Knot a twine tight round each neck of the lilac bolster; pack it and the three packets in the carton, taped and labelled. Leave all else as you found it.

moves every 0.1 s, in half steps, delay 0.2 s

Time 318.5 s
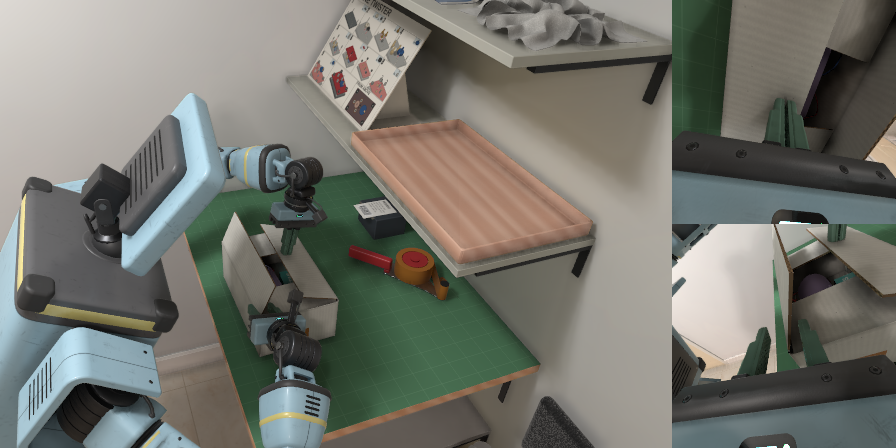C535 R477723481457531585590519539035e494728361 L487723531483597480415476453002e427686573

R490450455490498472500e504440471
R494468472493498481471
R498486488
hold
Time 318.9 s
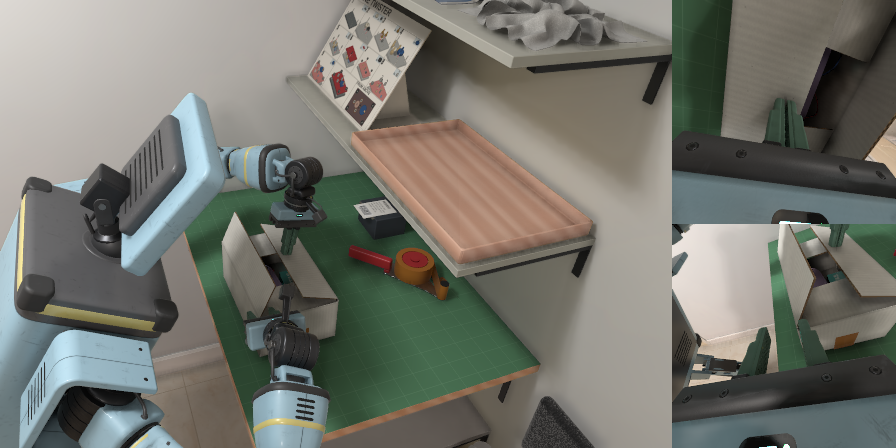C535 R478712466464544582592503539035e493715349 L487723531484597480415476453002e427686573

R500500500
hold
hold
hold
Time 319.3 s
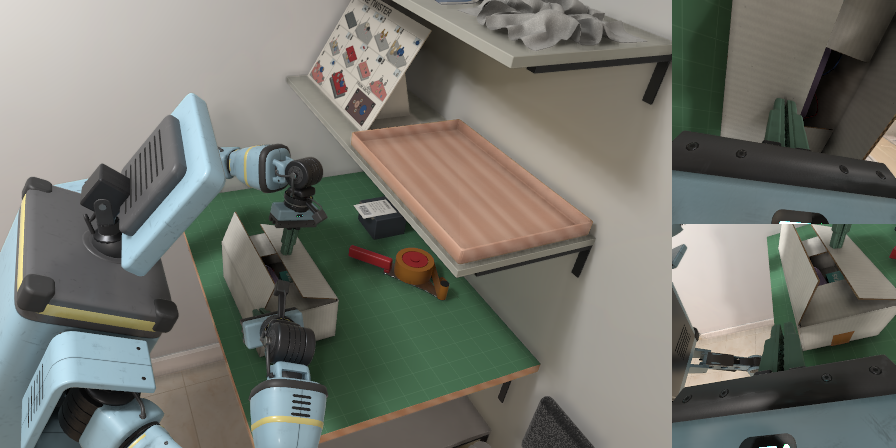C535 R477710465465547581592501540003e493713349 L487723531483597480415476453002e427686573

R500500500499500498500
hold
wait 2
R499500515497500499500
R498498535493500498500
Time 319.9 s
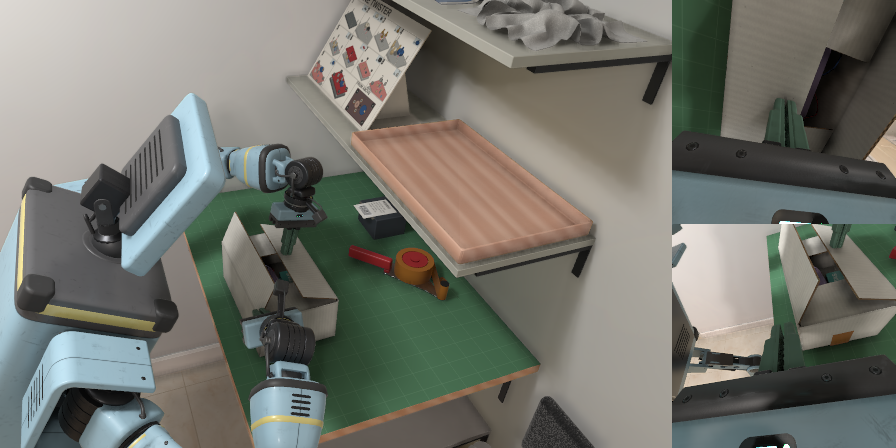C535 R477710465465547581592500540003e493712349 L487723531484597480415476453002e427686573

R495496562488500496500
R490494583485500493500
R480494595485500493500
R470496597487500494500
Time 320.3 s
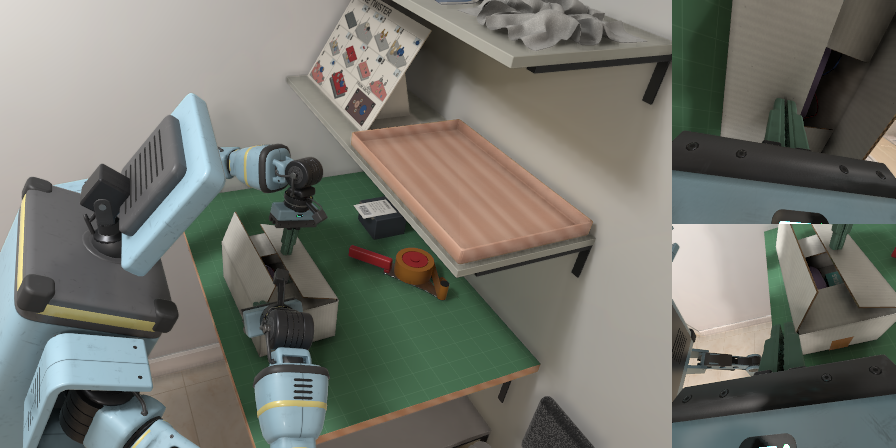C535 R477710472466552578592501540003e499712358 L487723531483597481415476453002e427686573

R463498597487502494500
R461498596490502495500
R461498591492500496500e504466609
R465498585495500498500
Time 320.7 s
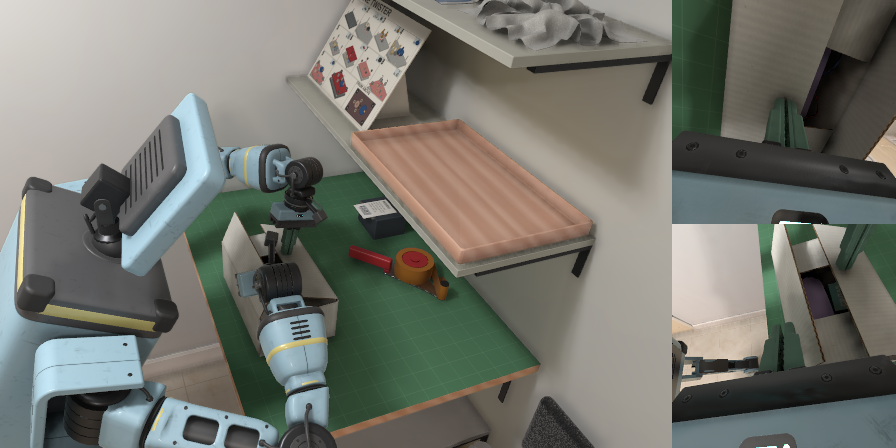C535 R470709493468562572592501540003e507707386 L487723531483597481415476453002e427686573

R476500573504500500500
R485504563512502504500
R499510556515502505500
R513512553515500505500
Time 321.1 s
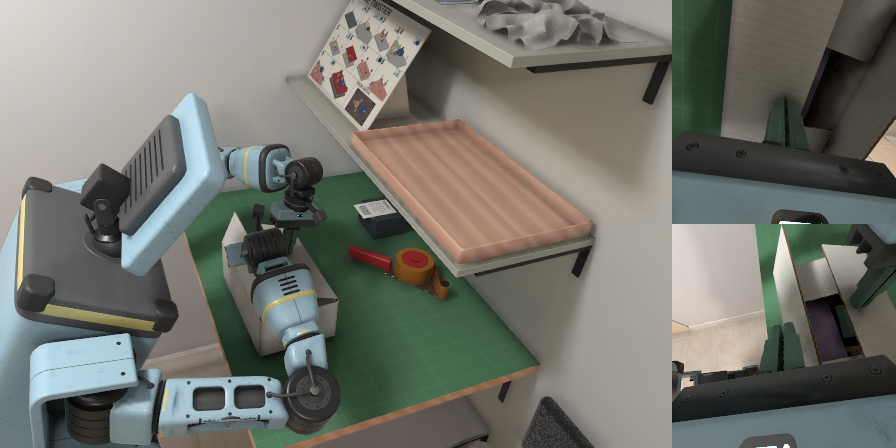C535 R463708512469564570592500540003e507702406 L487723531484597480415476453002e427686573

R530522540
R540530528
R543540523 L500504500
R541548519 L496508501499500498500
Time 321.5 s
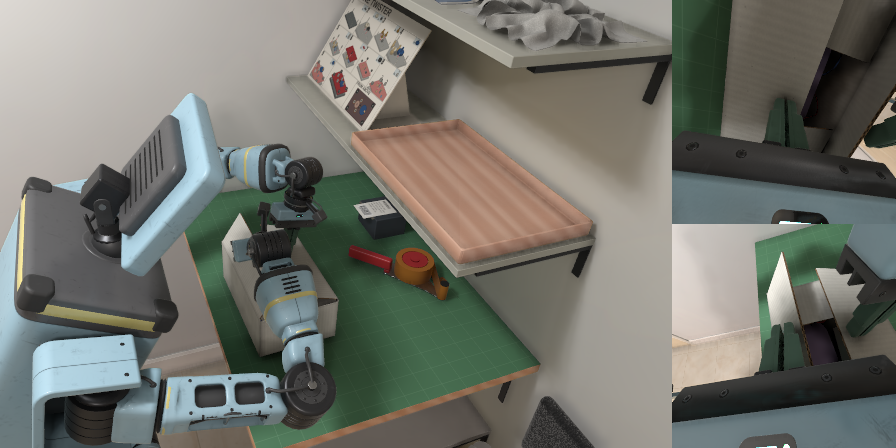C535 R465711522467557575592500540003e505708412 L487723531484597481415476453002e427686573

R535554515 L488520502502500493500
R528554511 L481530505504500488500
R518544508500502500500 L483530506502500489500
R512530504 L491524503502500493500
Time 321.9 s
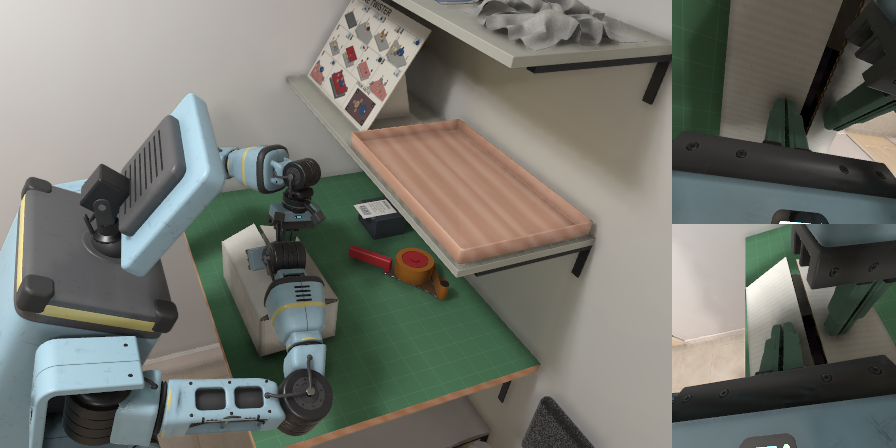C535 R472720526466556576591501541002e503713412 L487725531486597482414479453002e426687574

R506520500 L496518501501500497500
hold
hold
hold
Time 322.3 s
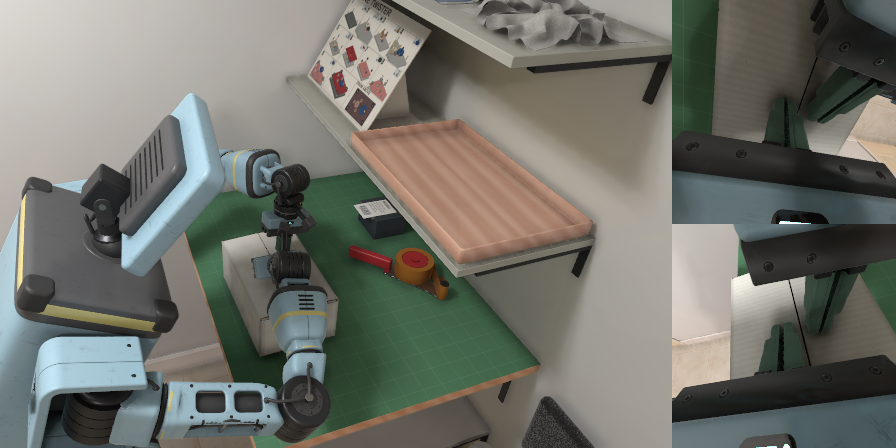C535 R475726527467555576592500540003e502717412 L485729531493598484413486453002e422689577

hold
R497494497 L501492504499500503500
R492478496 L505478507495498504500
R484456491 L515456512491498503500
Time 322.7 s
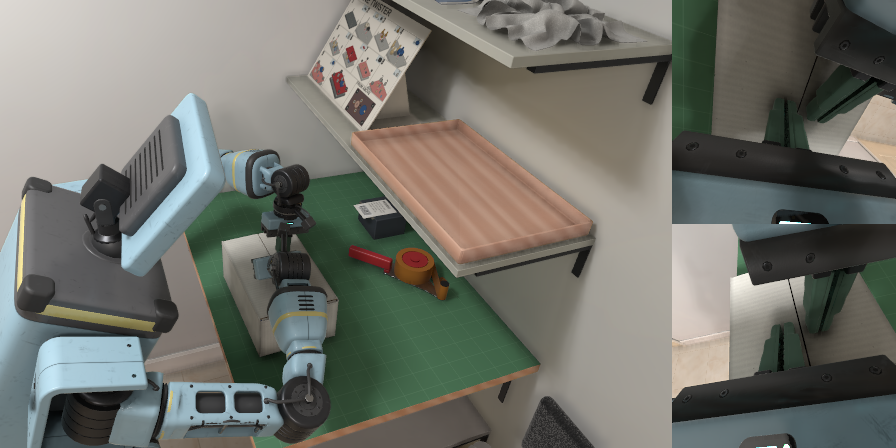C535 R474727527467556576592500540003e502717412 L485729531493598484413486453002e422689577

R475440486 L527440516487498499500
R468436476 L535434521482498485500
R468440465500502500500 L537436525476496470500
R495448451500506500500 L516446526468496461500
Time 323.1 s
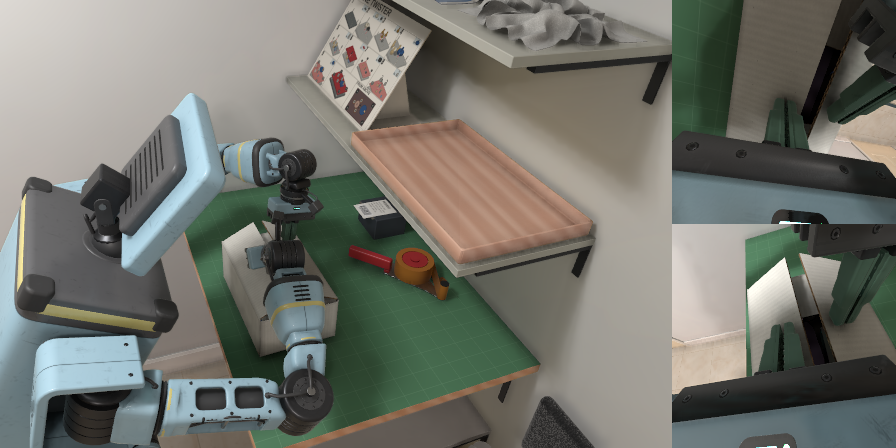C535 R470716525467556576592500540003e503712412 L489718534493597476413482453002e423686576

R525458440500508500500e515476441 L492454524459498460500
R546466430503506501500e513486425 L473462531456500461500
R555474424503504503500e507500416 L460468541457502465500
R561486424506500504500e500514415 L446482556463502475500
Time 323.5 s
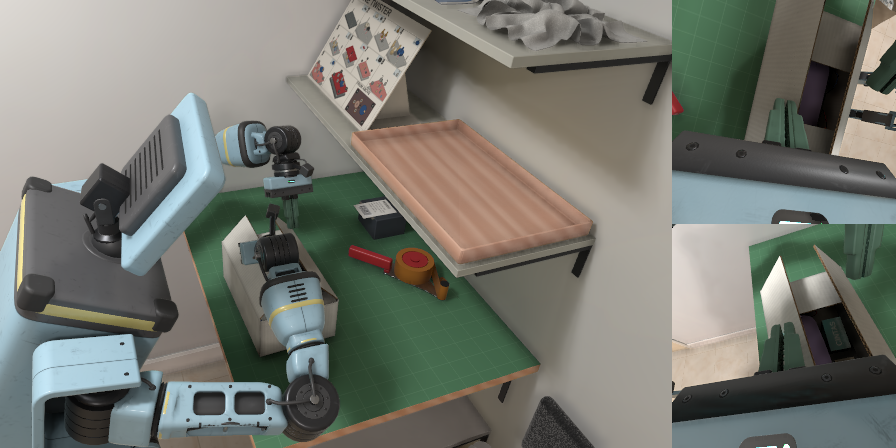C535 R471706513471556578593500536003e506706405 L490707540520586452411495454002e413688582

R562496426508496504500 L440492567468504482500
R564502425508494504500 L437500572471506485500e410518516
R565502427510494503500 L436500575472506489500
R564502430510494503500 L435500573473504491500
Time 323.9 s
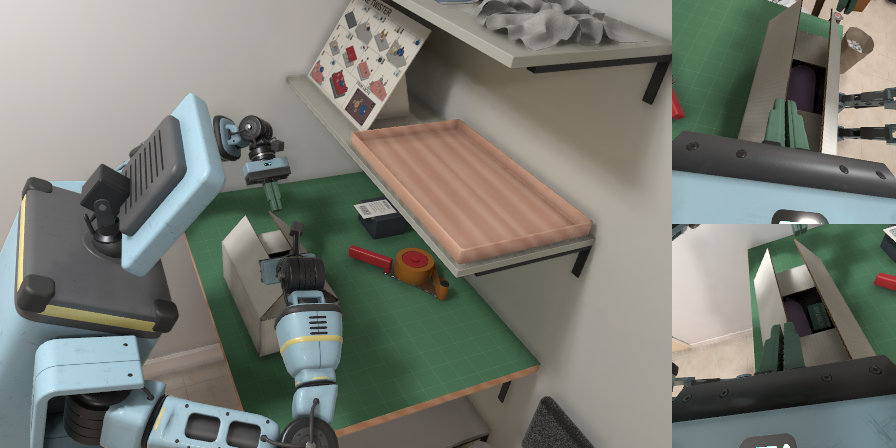C535 R485703497469551580593501536003e507708386 L478704552533565431410500457002e391696590

R557504434508496504500 L441502566475504490500
R541502451506496504500 L457502550482504492500
R528502471 L473502531490504495500
R514502486 L488502513495502498500
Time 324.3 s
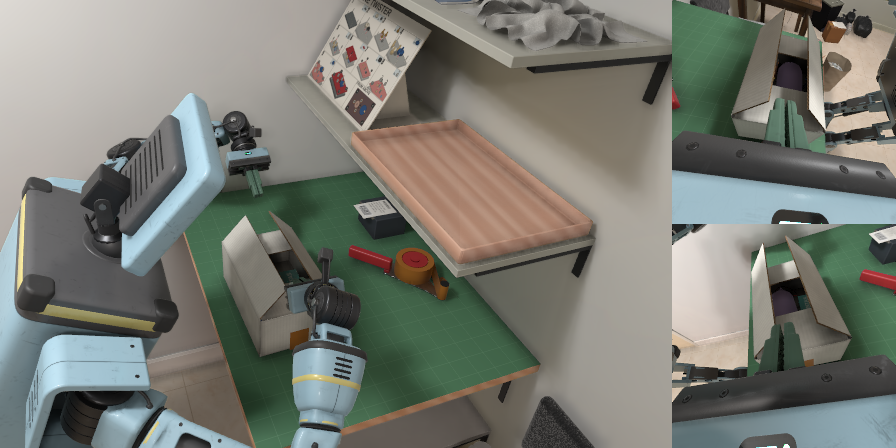C535 R498704482465545582592500539003e503713371 L465704568536547420409500459002e375699591

R505500496500500500500 L497500503
hold
hold
R494500513500502500540 L513508506503498501500
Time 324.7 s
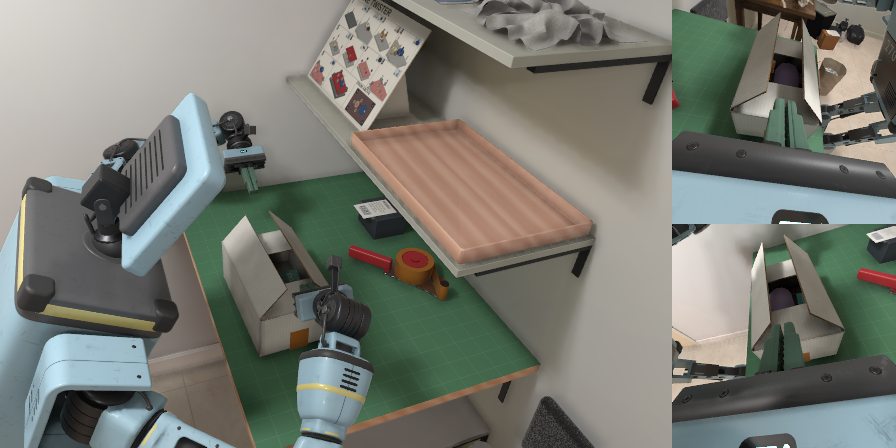C535 R501704479464544582592501540003e502714368 L463704570536544418408500460002e372699591

R489498528500506500540 L528516517505494502500
R483494551500510500540 L550528531508490505500
R475490571502516499540 L569538543511486507500
R469490584501518497540 L582546549512482508500e566502493
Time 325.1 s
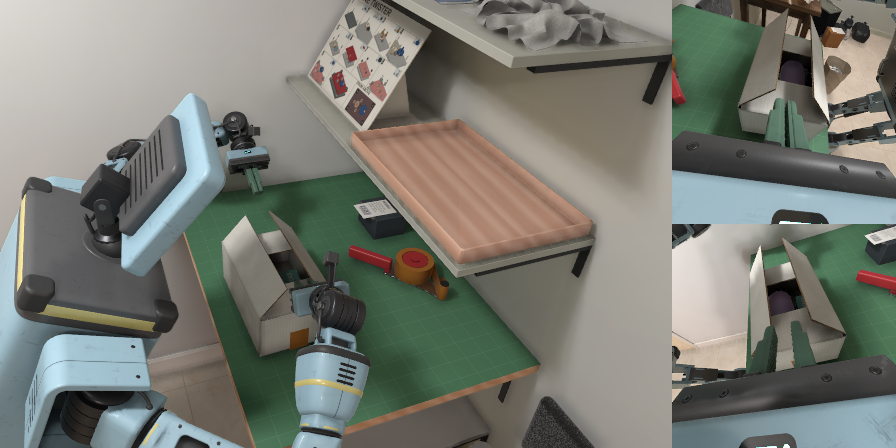C535 R499703483467544583593501537026e502714370 L467706573538546420410500457002e375700591

R467488589499520498540 L585548552514480508500
R465490590500524500540 L586546549515480507500
R464496588500526500534 L590548541513480506540
R466504587497532499500 L594548523510474505540
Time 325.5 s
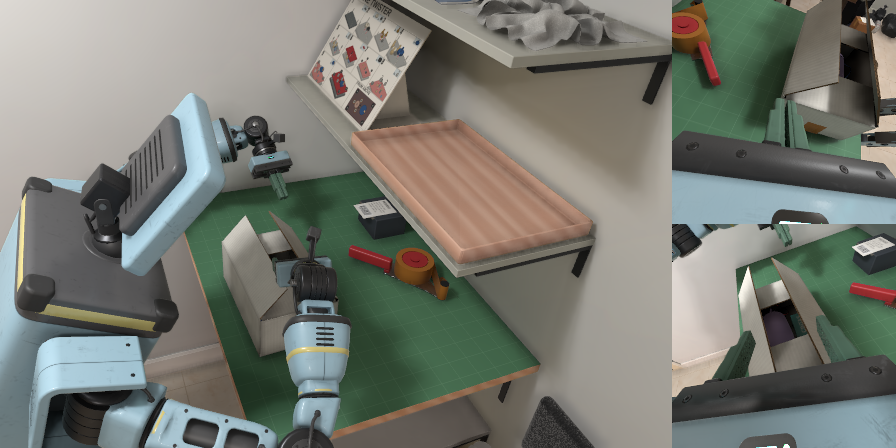C535 R492701502478544587597500524083e506711382 L484716583544556430416499446002e389701590

R465512585497536499500 L597548503508470504540
R465514579497538499500 L596544484504468500533
R469514571497536499500 L598544470502468499500
R478510551500528500500 L596544466500466500500
